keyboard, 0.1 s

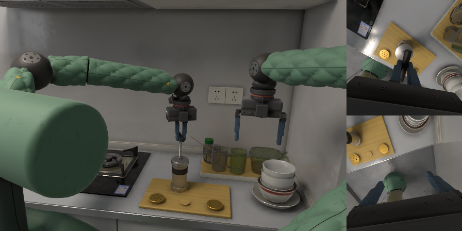R 257 287 777, 0 100 0, 97 0 -23, 110. L 35 378 1027, 0 100 1, 98 0 21, 15. Camera 618, 0 27 96, 100 -2 0

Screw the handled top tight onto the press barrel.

L> e12 x15
